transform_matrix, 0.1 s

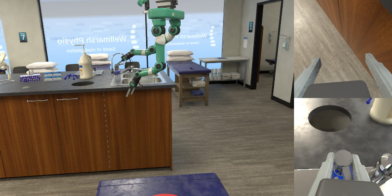R 656 -90 444, 76 33 -56, 39 -92 0, 30. L 329 200 199, 48 0 -88, 0 -100 0, 80. Base. Camera -869 2184 793, 44 -86 -27, -90 -44 -4
right matrix: 0.518 0.392 0.760 0.656 0.219 -0.920 0.325 -0.090 0.827 -0.002 -0.563 0.444; gripper: 0.030
left matrix: 0.878 0.000 0.479 0.329 0.000 -1.000 0.000 0.200 0.479 0.000 -0.878 0.199; gripper: 0.080
base: 0.000 0.000 0.000

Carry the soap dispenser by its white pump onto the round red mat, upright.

right matrix: 0.512 0.390 0.765 0.657 0.216 -0.921 0.325 -0.090 0.831 -0.001 -0.556 0.475; gripper: 0.000
left matrix: 0.878 0.000 0.479 0.330 0.000 -1.000 0.000 0.200 0.479 0.000 -0.878 0.199
